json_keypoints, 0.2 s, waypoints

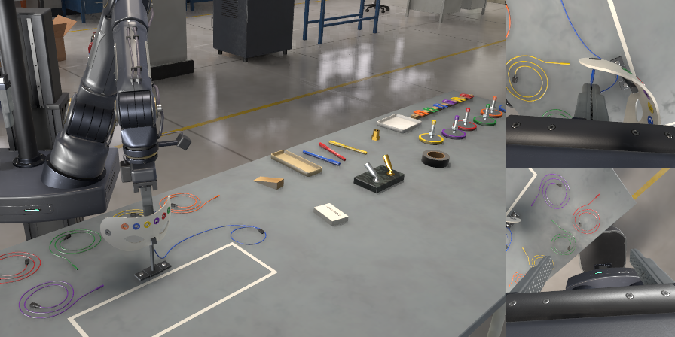R 438 79 326, 0 0 -100, 0 -100 0, 110. L 398 377 110, -1 4 -100, 99 15 0, 1. Camera 1407 506 687, -90 8 -43, 8 100 3
{"right": {"points": [438.3, 79.4, 446.3, 438.0, 144.2, 326.2, 438.1, 14.2, 326.4]}, "left": {"points": [398.7, 371.2, 229.5, 407.9, 378.1, 109.6, 387.5, 375.1, 109.6]}}

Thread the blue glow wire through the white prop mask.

{"right": {"points": [438.1, 79.2, 446.3, 437.9, 144.1, 326.3, 438.0, 14.1, 326.4]}, "left": {"points": [397.6, 375.5, 229.5, 406.5, 382.3, 109.6, 386.7, 379.3, 109.6]}}
